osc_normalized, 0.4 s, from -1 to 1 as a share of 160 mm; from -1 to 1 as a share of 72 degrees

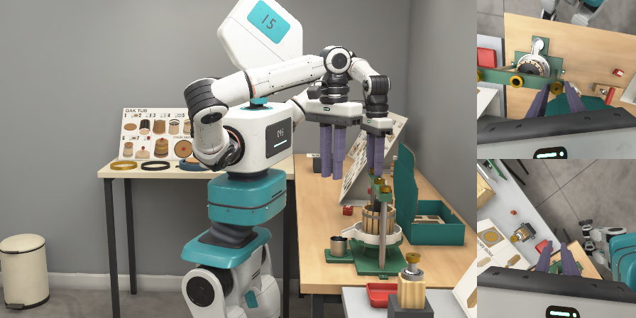R 410 -330 352, 0 -1 -100, -93 38 -1, 22. L 404 140 253, 0 0 -100, -62 79 0, 40. Base. Camera 782 -1581 679, -43 88 -22, 90 44 -1

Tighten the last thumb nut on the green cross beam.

[0.000, 0.000, 0.000, 0.000, 0.000, 0.000, 0.66, 0.000, 0.000, 0.002, -0.001, -0.001, 0.555, 0.37, 0.000, 0.000, 0.000]
